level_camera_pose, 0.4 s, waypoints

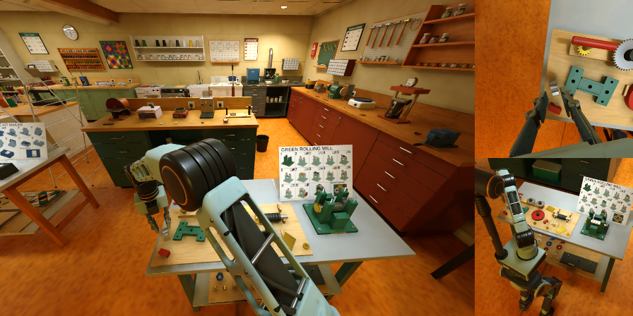R -309 583 400, -1 100 0, 89 1 46, 32. Base. Camera 678, 0 54 84, 100 0 0
R423646350499600500589501546032 B500500500

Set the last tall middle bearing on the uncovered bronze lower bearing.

R423656351499600500589501546032
